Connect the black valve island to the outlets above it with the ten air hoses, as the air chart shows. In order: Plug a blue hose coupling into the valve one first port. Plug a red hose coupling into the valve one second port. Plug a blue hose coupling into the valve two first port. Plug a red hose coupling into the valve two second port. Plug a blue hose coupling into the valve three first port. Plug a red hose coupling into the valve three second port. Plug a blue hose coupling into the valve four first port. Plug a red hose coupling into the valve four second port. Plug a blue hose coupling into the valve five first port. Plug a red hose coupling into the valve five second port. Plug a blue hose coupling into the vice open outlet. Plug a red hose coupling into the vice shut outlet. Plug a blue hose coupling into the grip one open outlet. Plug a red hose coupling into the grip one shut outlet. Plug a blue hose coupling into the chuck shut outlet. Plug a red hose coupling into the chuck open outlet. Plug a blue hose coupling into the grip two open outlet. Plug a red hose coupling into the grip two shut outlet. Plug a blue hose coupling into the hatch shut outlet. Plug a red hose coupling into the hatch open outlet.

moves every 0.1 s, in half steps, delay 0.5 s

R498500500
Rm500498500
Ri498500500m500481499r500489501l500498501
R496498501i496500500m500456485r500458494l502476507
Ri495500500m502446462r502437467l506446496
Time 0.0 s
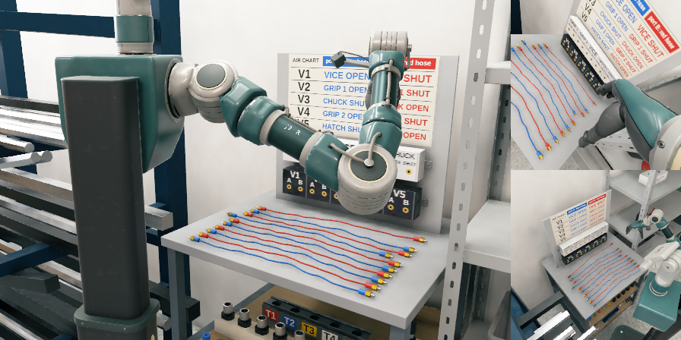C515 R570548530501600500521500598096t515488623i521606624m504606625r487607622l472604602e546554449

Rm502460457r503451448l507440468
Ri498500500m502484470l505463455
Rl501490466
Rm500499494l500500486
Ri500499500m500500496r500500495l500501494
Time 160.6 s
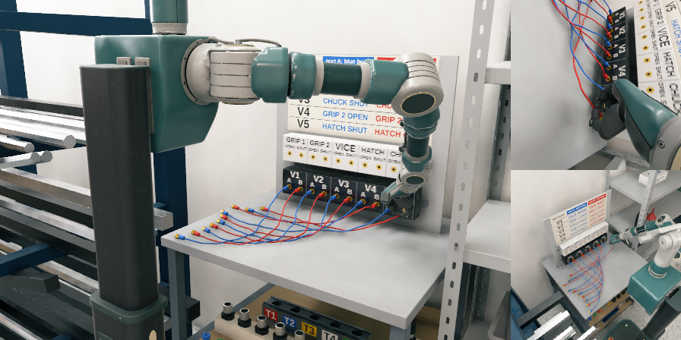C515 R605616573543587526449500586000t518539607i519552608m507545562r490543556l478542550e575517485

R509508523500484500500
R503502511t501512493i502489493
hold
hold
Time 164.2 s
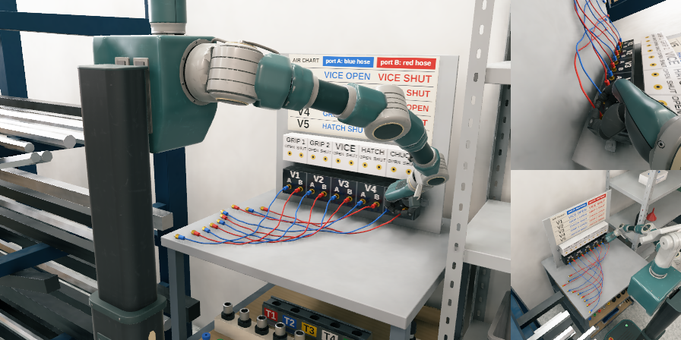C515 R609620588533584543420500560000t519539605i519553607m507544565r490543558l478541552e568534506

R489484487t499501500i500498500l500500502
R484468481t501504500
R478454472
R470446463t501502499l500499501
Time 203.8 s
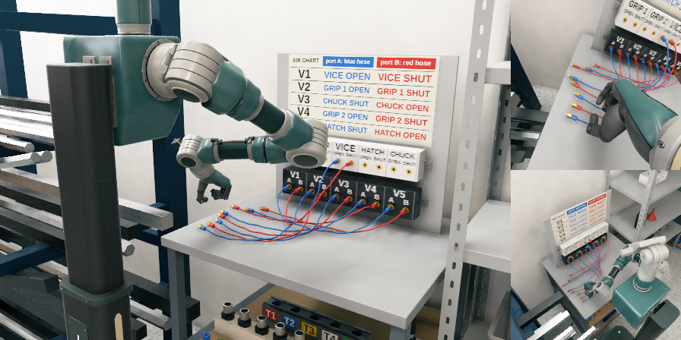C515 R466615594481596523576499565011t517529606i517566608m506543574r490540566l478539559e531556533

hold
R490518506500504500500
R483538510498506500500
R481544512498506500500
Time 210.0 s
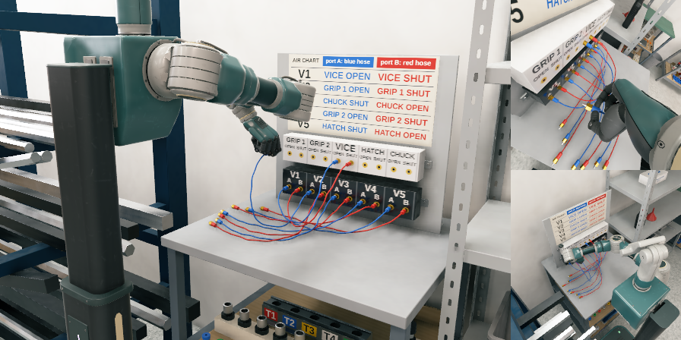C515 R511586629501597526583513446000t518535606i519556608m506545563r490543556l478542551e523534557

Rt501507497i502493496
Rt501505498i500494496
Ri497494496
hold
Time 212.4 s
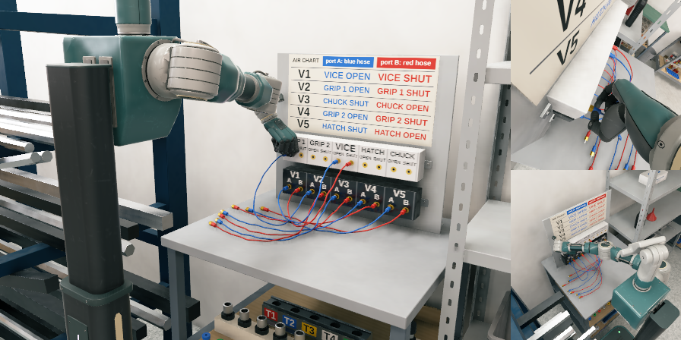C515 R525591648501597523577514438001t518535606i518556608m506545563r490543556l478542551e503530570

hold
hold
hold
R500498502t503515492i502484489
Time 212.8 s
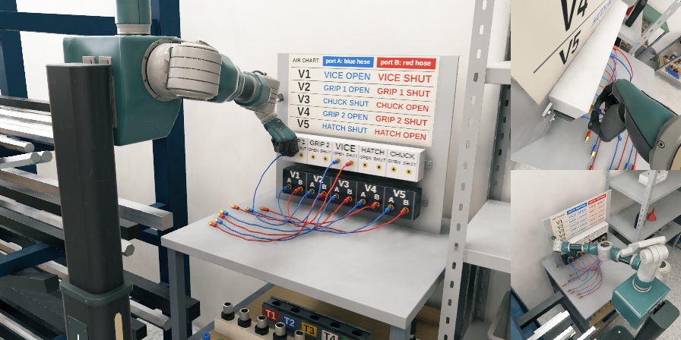C515 R525591648501597523577514438000t518535606i520557608m506545563r490543556l478542551e502530570

R501498504t504520487i503479484
R502496507t504521486i504479483
R504496507t505522486i505478483
R506498510
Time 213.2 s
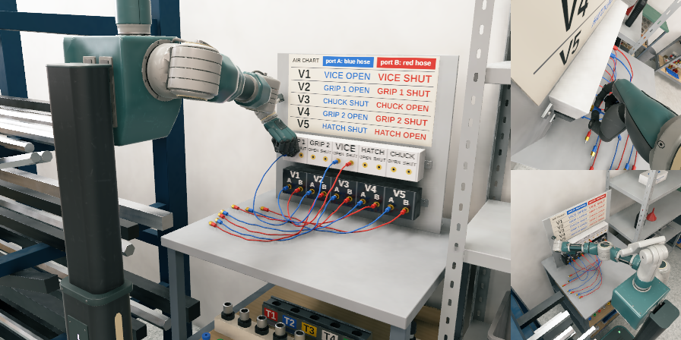C515 R525591648501597523577514438000t518536606i520557608m506545563r490543556l478542551e503530570

R508498510
R509496513t503522485i505478484
R511496513
hold
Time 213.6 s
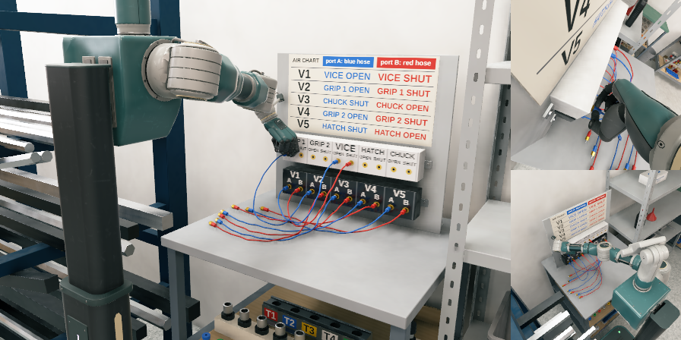C515 R525591649501597523577514438000t517536606i519557608m506545563r490543556l478542551e500530571

hold
hold
hold
hold
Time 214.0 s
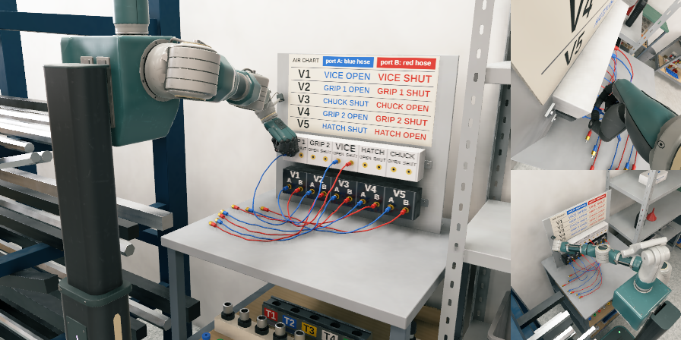C515 R525591649501597523577514438000t517536606i518557608m506545563r490543556l478542551e495529573

R500496502t503511493i503487492
R497496497t500499500i500499500
R495496495i500501500
R492498492t500498500i500502500
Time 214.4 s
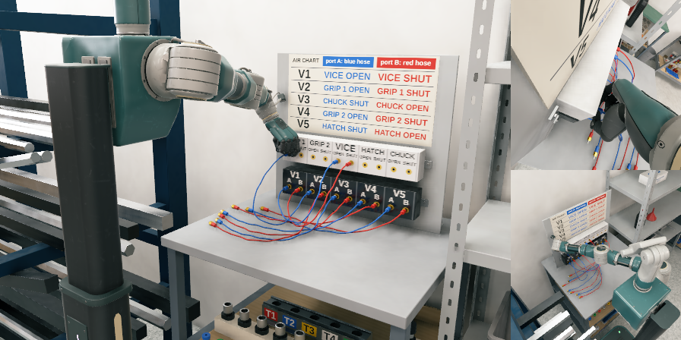C515 R526591650501597523577514438000t515537606i518558609m506545563r490543556l478542551e492528574

R488500489t500498500i500502500
R488498489t500497500i500502499
R492498490t501493502i499507499m500499504r500499504l500499503
R492496492t502494501i499507498m500498507
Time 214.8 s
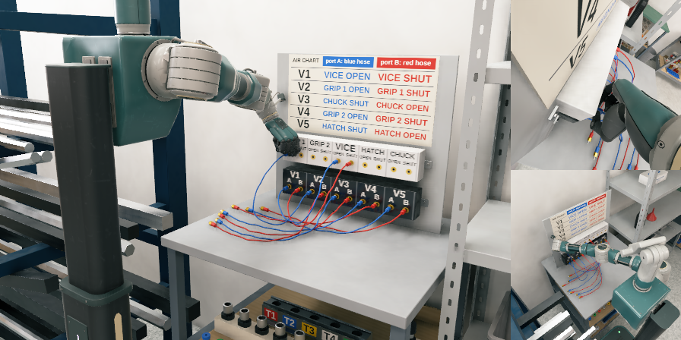C515 R527591650502597523577514438000t515536606i518558609m506545563r490543556l478542551e496529573

R489482485t502496500i499504499m500498507r500498507l501498506
R481464477m500500506l500499503e541486484
R472458464500492500500i500499500m500501505r499500503l500500503
R464458454500482500500t501500500r500500502l500500502
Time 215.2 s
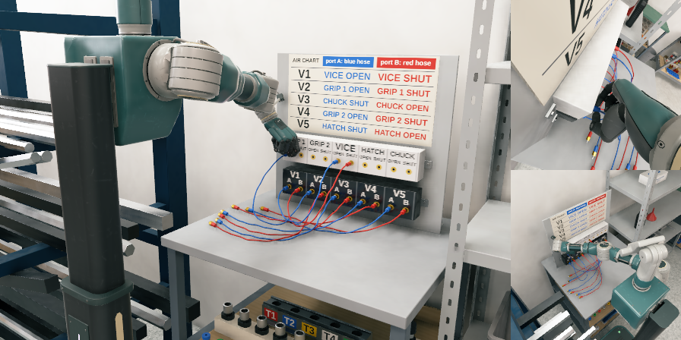C515 R525591649502597523578514438005t515533606i518561609m506545563r490543556l478542551e501530571

R456466447500474498500i500499500r500500502
R447476441503468497500
R443490440503464497500r500499501l501500501
R445500441500462498500e543504461
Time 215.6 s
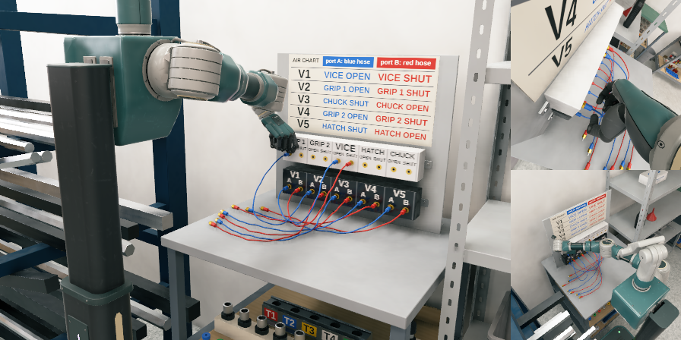C515 R523586646502597524578513439011t517528606i517567608m506543572r490541563l478540556e507529568

R446510445500462498500l500499501e533504467
R447514447501464496500l500499501e529508468
R449520450501464496500e524512471
R450524452503462497500e519514474
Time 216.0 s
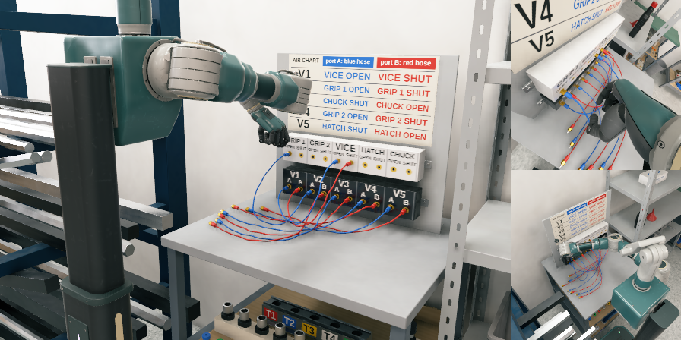C515 R513579634499597526589513457011t517528606i517566608m506543574r490541565l478540558e522529559

R451526457503462497500e516510477
R451530457503464497500e514510479
R453534459502464499500
R454538461500464498500
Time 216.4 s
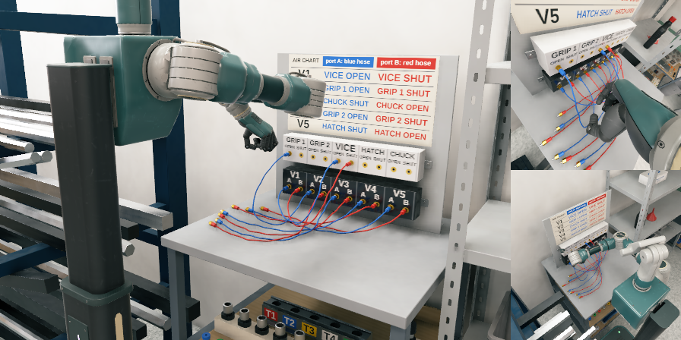C515 R502581623495596527598510483011t518529606i517566608m506544574r490540566l479539560e530531551

R454542463503462497500
R453548465503462497500
R455554468503464497500e502516490
R456558472503464495500e500516494
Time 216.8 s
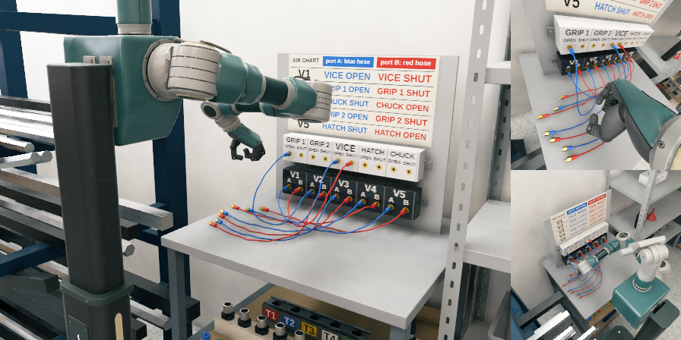C515 R492587613490596527599507511011t518529606i517566608m506544574r490540566l479539560e534533546

R456568478503464497500e496524493
R458578485503464497500e491530494
R465578493503472497500e486534498
R473572501e479536503
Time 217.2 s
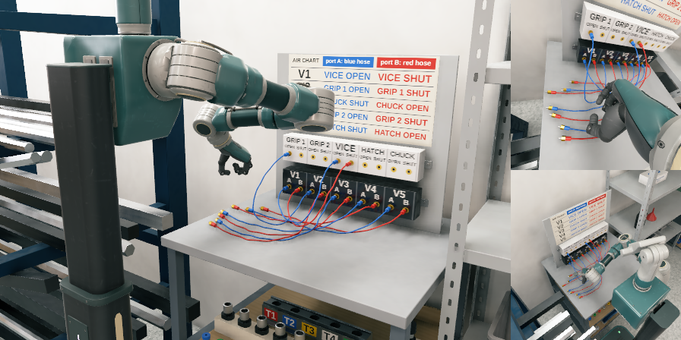C515 R482597606485596525592504538011t518529606i517566608m506544574r490540566l479539560e535537542

R483552504e483528504
R491522502
hold
hold
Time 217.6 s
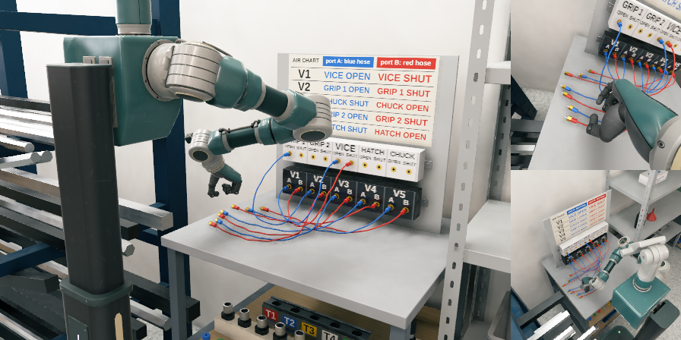C515 R474613602482596523579500561011t518529606i517566608m506544574r490540566l479539560e534542541

hold
hold
R490518506500502500500
R485538511500504500500
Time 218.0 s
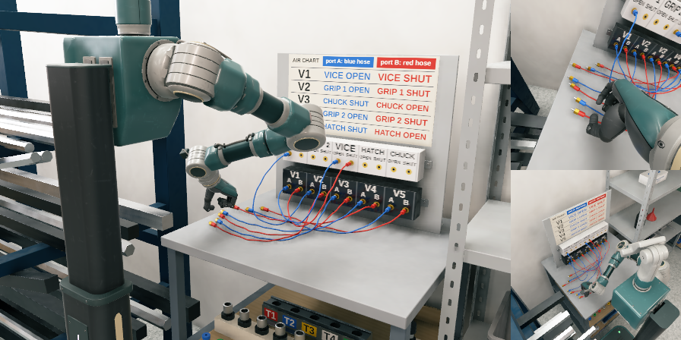C515 R471622602481596523577500563011t518529606i517566608m506544574r490540566l479539560e530548542

R481546512500506500500
R483544510e473526510
R488538507
R490530506e485526494
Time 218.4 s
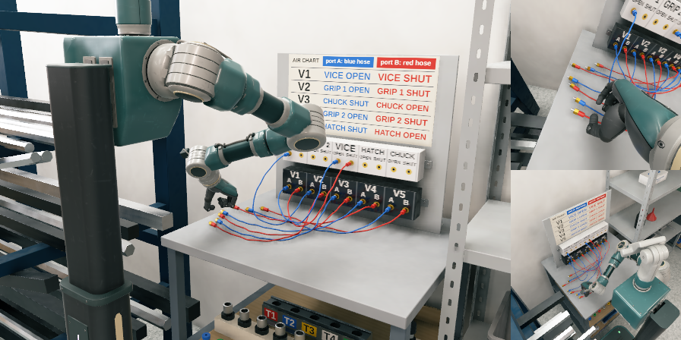C515 R471622603481596523578500563011t518529606i517566608m506544574r490540566l479539560e530548542

R493524502e487528486
R496518501e491524485
R493512496500496500500
R487506493500492500500
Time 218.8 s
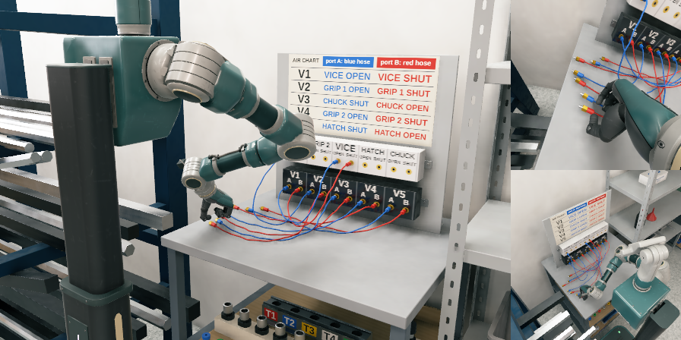C515 R468632605482596523579500561011t518529606i517566608m506544574r490540566l479539560e525554543

R488502491500488500500
R490502491500488500500
R495504497
R498508500
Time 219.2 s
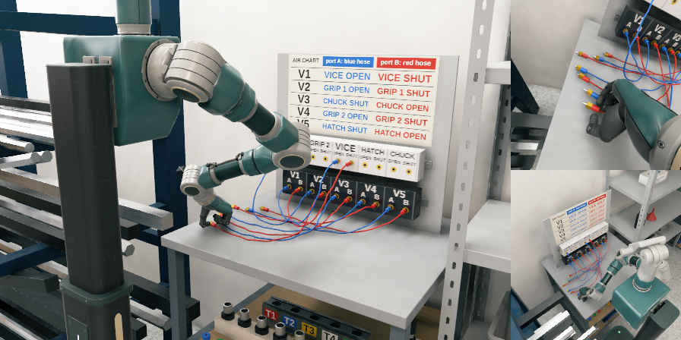C515 R467637606482596523579500561011t518529606i517566608m506544574r490540566l479539560e522560541

R500508502
R500506502
R500504500
hold
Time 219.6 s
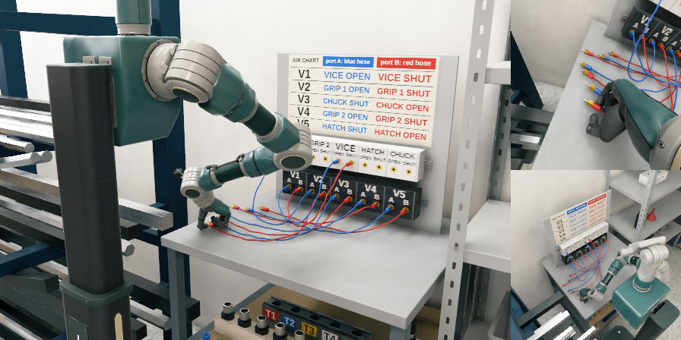C515 R465637604480596522574500567011t518529606i517566608m506544574r490540566l479539560e523560540

hold
R503504503t500505500i501496500
R509504506
Ri500496501
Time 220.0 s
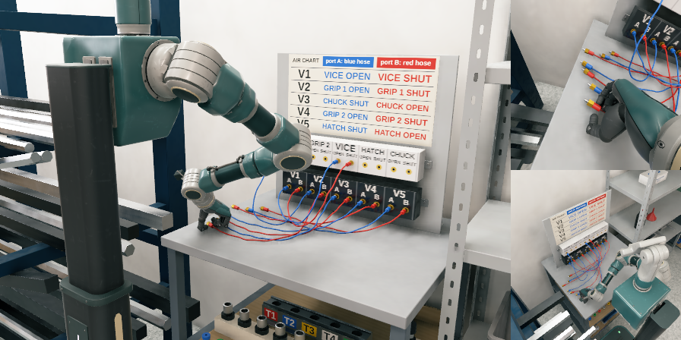C515 R465638604480596522574500567011t518528606i517565607m506544574r490540566l479539560e522560540

Ri500496501
R500504500i500496501
Rt499502500i500496500
R497504497500500500500t500499500i500499500
Rt500504498i501496498m500500499l500500499
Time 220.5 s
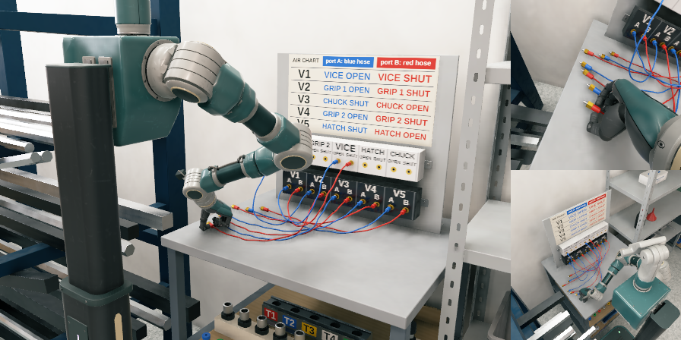C515 R466639605480596522574500567005t518532606i518561607m506544574r490540566l479539560e523560540

Rt501508496i502492496m500500497r500500497l501500497
R499504498t501511495i502490495
Rm500500497r500500497l501501497
Rm500500497r500500497l501500497
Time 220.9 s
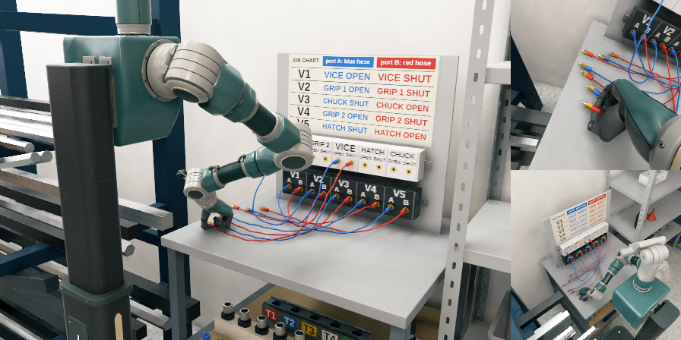C515 R467638606480596522574500567002t518533606i518558608m506544574r490540566l479539560e523560540

Rm500500497r500500497l500500498
Rm500500497r500500497l500500498
R499502498t501511495i501489495m500500497r500500497l500500498
R503490495t501512494i501488494m500500497l500501498
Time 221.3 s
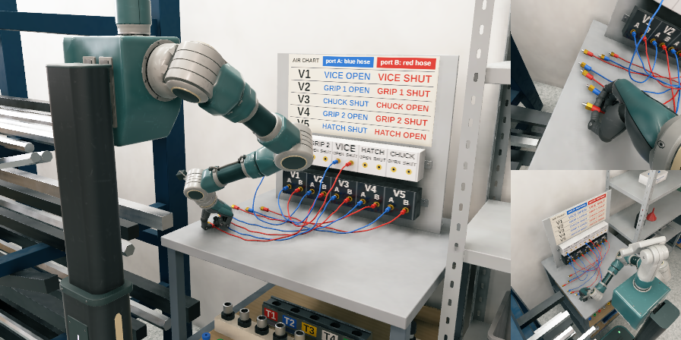C515 R467639606480595522574500567000t518535605i520557607m506544571r490540563l479539557e523560540

R511476490t501513494m500500497r500501498l500501498e517480498
R519458488500508500500t502511495i501489494e524474496
R526444486500518502500t503507497i495494497m500501498l500501499e527476490
R532434488498526501500t504506497i494496498r499501499e528478489
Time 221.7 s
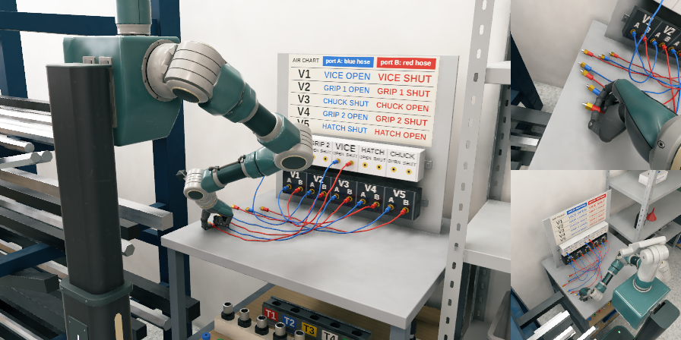C515 R467639606480595522574500567000t518535605i519557607m506544567r490540560l479539554e523560540

R535428490497532503500t504508496i495494496m500501499l500501499e523476489
R537428493497536503500t503510495i499492495r499502499e518478492
R536432497497536503500t502511493i501490494e516480496
R533436500497534503500t502513493i502489494e513482499
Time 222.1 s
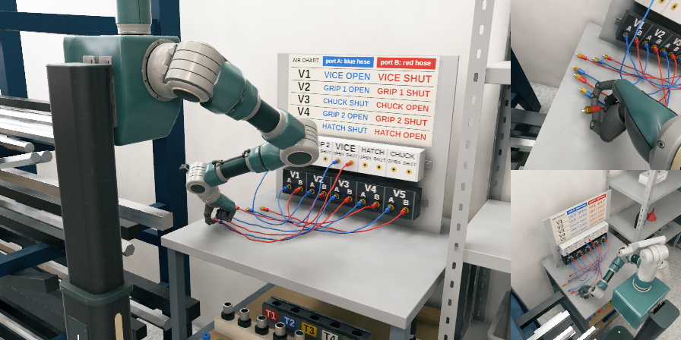C515 R470632603481595523577500564000t515536606i526554607m506544564r491540557l479540552e526557539

R534436503498534501500t502514492i502488493r500501500e510482501
R534440505497536503500e507482504
R535442509497536503500
R536442513497534503500t502512494i498490493
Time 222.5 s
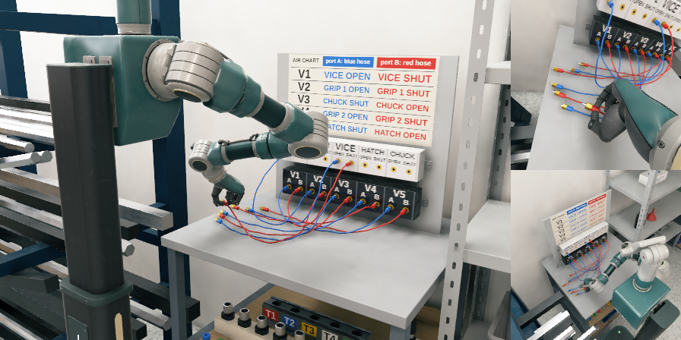C515 R479617601484595525590504543001t518535606i519556608m506545563r490542556l478542551e532552536

R535444515497534503500t503513493i498489493
R539448518498536501500t503509495i498492495r500501499
R540450523498536501500t502506497i500495497
R542456529497536503500e497478518
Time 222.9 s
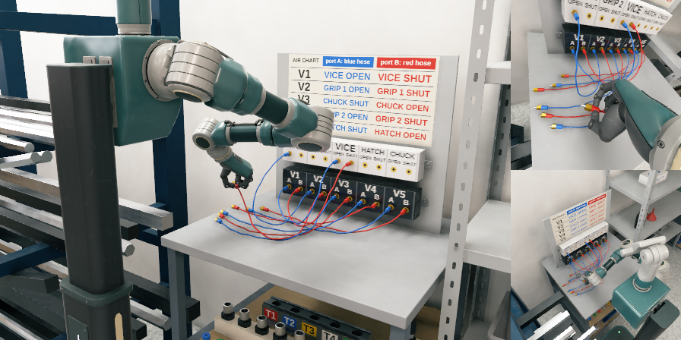C515 R487604602488595528598507518000t517535606i523556608m506545563r490543556l478542551e534548536

R545462534497534503500
R550470540498534501500
R553480544500534502500
R556494549500536502500
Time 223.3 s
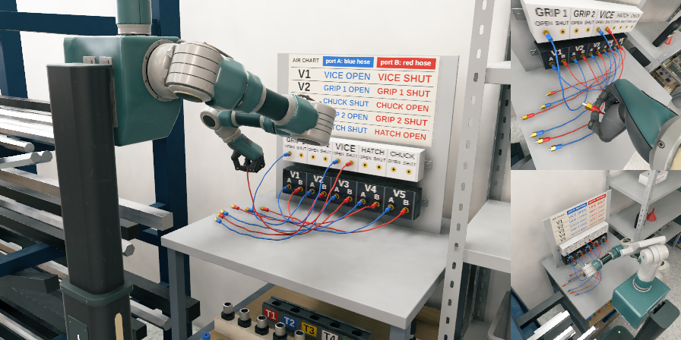C515 R496592605493596528599510492000t518535606i519556608m506545563r490543556l478542551e534545538

R559508552498534501500i501494497e479488532
R558520554498530501500t501508496i501493496
R557526552500526502500t501510495i502491495
R546526545t501511494i502490494
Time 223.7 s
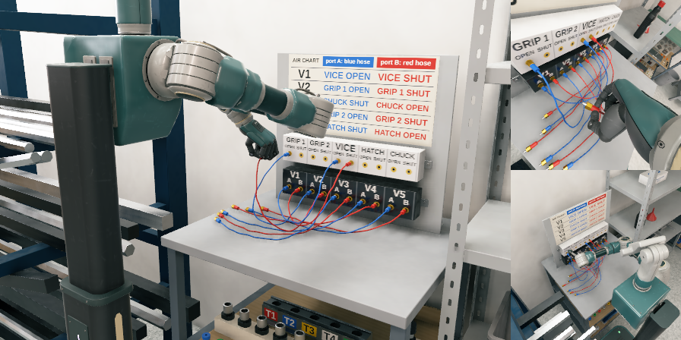C515 R507584613497596528593512466001t518535606i519556608m506545563r490544556l478542551e533541542

R534520536502504499500t501512494i502489494
R518510519t501513493i502488493
R505504505
Rt502511494i502489494
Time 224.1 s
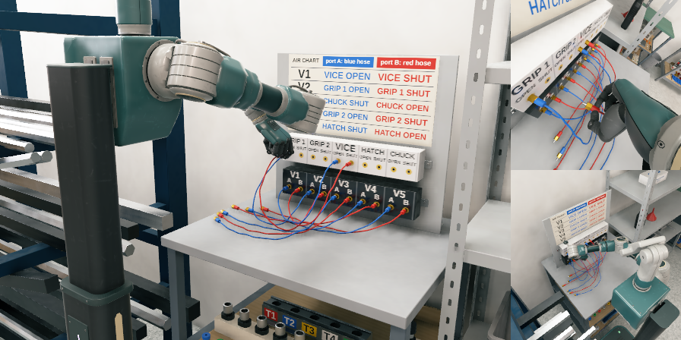C515 R520587625501597526582514445001t518535606i519556607m506545563r490544556l478542551e529539549

Rt501507496i499493496
Rt501505497i498495497
hold
R496498499
